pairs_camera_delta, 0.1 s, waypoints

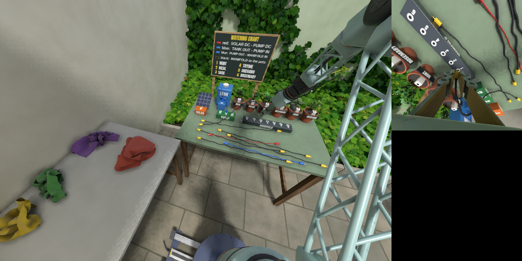R 527 -135 1006, -15 34 93, -89 37 -28, 14. Base. Camera 782, 0 -69 -73

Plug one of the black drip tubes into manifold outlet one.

position x=-18 y=+4 z=+45 rotation rx=+5.5 ry=-2.4 rz=+5.5 grip=-14
